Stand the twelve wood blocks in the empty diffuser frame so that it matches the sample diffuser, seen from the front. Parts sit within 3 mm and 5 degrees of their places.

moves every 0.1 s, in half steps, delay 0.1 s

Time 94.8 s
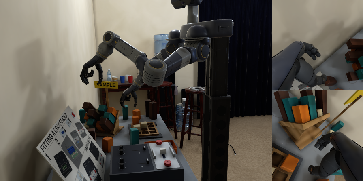C512 R480599600501600494400500493053t515513624i524580625m507580625r490540566l479539560e516548684 L440547536500600499600500492052t515487624i524419625m506420625r490460567l479461559e515532484

R425490567488502501500e538466546
R419494561488502501500
R414496555488502501500
R412500549490502500500
R408502540490502500500e480480497
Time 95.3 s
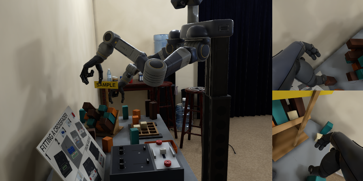C512 R458596617501599484400500494053t515513624i524580625m507580625r490540566l479539560e525540696 L440547536500600499600500492052t515487624i524419625m506420625r490460567l479461559e515532484

R405500532488500501500e469480488
R403500523488502501500e462488478
R402502514488502501500e457496467
R401504507488502501500e448502456
R401504500490502500500
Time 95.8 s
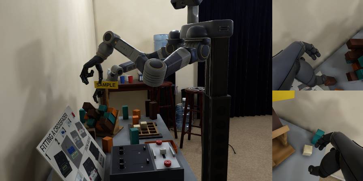C512 R432597625502596473400500495053t515513624i524580625m507580625r490540566l479539560e517535691 L440547536500600499600500492052t515487624i524419625m506420625r490460567l479461559e515532484

R401506493491502501500
R403510486491502501500
R418516483491502501500
R441520483493502500500
R467516489
